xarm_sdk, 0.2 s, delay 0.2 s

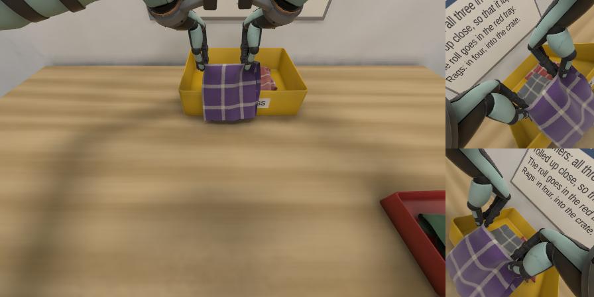R 660 -52 132, -1 14 -99, 98 21 2, 0, tips 14 25 104, 18 37 104, 3 35 104. L 657 45 131, -1 -14 -99, -99 15 -1, 0, tips 11 -34 104, 18 -42 106, 3 -36 102. Base. Head 0 30. Camera 280 0 303, 61 0 -79, 0 -100 0
right.set_servo_cartesian([660.3, -51.8, 132.0, 179.1, -7.9, 102.2])
right.set_gripper_position(0)
right.move_thumb(14.0, 24.7, 104.2)
right.move_index(17.9, 37.2, 103.8)
right.move_middle(3.4, 35.4, 103.8)
left.set_servo_cartesian([656.6, 45.3, 130.7, -179.4, -8.1, -98.9])
left.set_gripper_position(0)
left.move_thumb(11.3, -33.8, 104.0)
left.move_index(18.3, -42.5, 105.6)
left.move_middle(3.1, -35.7, 102.5)
base.move(0.0, 0.0, 0.0)
head.move(0.0, 29.9)

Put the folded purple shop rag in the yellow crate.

right.set_servo_cartesian([685.9, -51.4, 111.5, 178.9, -7.9, 102.2])
right.move_thumb(16.1, 51.6, 92.9)
right.move_index(14.3, 21.0, 94.6)
right.move_middle(4.6, 29.2, 98.8)
left.set_servo_cartesian([682.2, 45.1, 109.3, -179.2, -8.1, -98.9])
left.move_thumb(16.5, -60.7, 90.0)
left.move_index(15.3, -21.6, 94.5)
left.move_middle(4.4, -31.5, 99.9)
head.move(0.0, 29.8)
